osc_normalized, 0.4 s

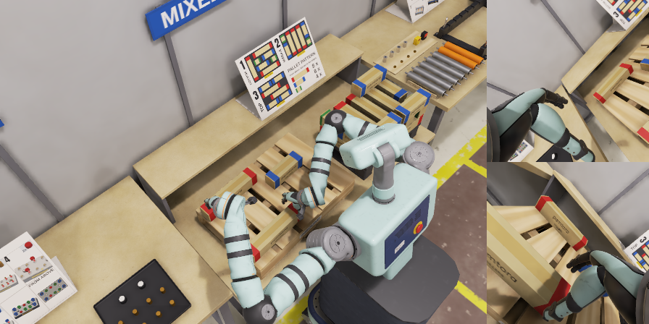R 375 93 196, 0 1 -100, 100 2 0, 74, tips 13 -5 104, 18 82 105, 4 83 105. L 396 400 495, 0 0 -100, -100 0 0, 81, tips 13 10 103, 18 -89 104, 3 -90 105. Base. Camera -234 722 1674, 50 -35 -80, -67 -74 -9

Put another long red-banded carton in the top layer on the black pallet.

[0.000, -0.023, 0.002, 0.005, 0.000, 0.000, -0.85, 0.000, 0.000, 0.000, 0.000, 0.000, 0.000, 0.000, 0.000, 0.000, -0.001, -0.030, 0.011, 0.006, 0.000, 0.000, -1.00, 0.000, 0.000, 0.000, 0.000, 0.000, 0.000, 0.000, 0.000, 0.000, 0.000, 0.179, 0.000]
